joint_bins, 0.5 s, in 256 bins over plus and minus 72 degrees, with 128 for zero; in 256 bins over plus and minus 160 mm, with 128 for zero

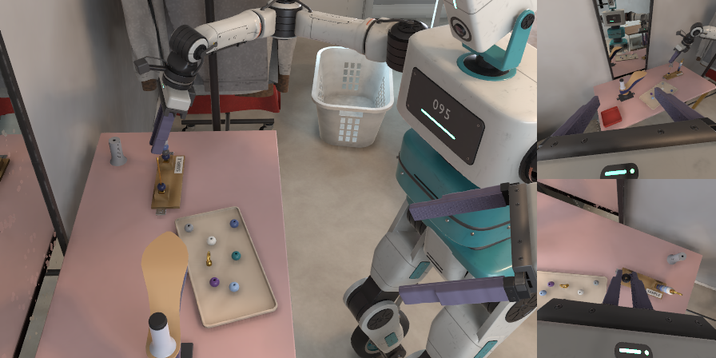R joints 83 59 -74 87 -106 82 37, 592 -391 965, 36 -5 -93, -16 -99 -1, 20. L joints 32 70 23 122 -74 86 5, 416 288 1227, 66 -57 -48, -63 -77 5, 128. Torso joints 348. Base. Camera 793 652 1774, -32 -68 -66, -91 41 1

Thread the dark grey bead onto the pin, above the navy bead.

123 130 127 126 125 122 130 0 128 128 128 128 128 128 128 255 128 128 128 128
